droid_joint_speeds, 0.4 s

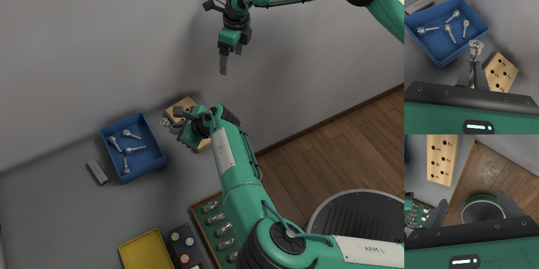R joints 113 20 -98 66 -67 92 -132, 703 -96 227, 3 13 -99, -2 -99 -13, 94. L joints 117 26 -124 92 61 -48 91, 783 130 124, 76 -4 -65, 6 -99 14, 10. Torso joints 449. Camera 427 544 921, 29 -45 -84, -89 -45 -7

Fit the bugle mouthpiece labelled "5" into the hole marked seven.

[-0.14, -0.33, 0.09, -0.36, 0.00, -0.20, 0.02, 0.44, -0.04, 0.12, 0.01, 0.28, -0.58, 0.18, -0.16, 1.00, 0.004]
